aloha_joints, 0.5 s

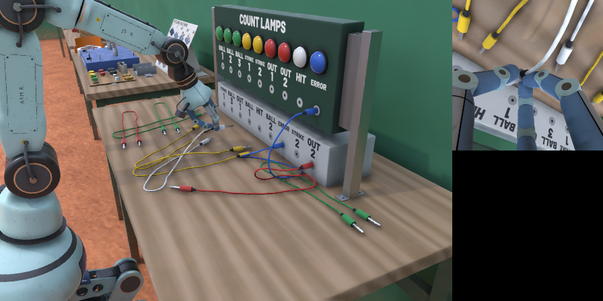R joints -3 -11 115 -2 37 -95, 474 19 72, 42 1 -91, -15 99 -5, 3, tips 0 -19 144, 1 2 144, -8 1 148. Torso joints 18. Base. Camera 113 -923 473, 35 83 -43, 91 -41 -3
[-0.052, -0.185, 2.008, -0.035, 0.639, -1.659, 0.02, 0.000, -0.019, 0.144, 0.001, 0.002, 0.144, -0.008, 0.001, 0.148, 0.018, 0.000, 0.000, 0.000]

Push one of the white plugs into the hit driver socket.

[-0.030, -0.091, 1.957, -0.055, 0.603, -1.602, 0.23, 0.000, 0.005, 0.130, -0.029, -0.016, 0.115, 0.030, -0.017, 0.112, 0.018, 0.000, 0.000, 0.000]
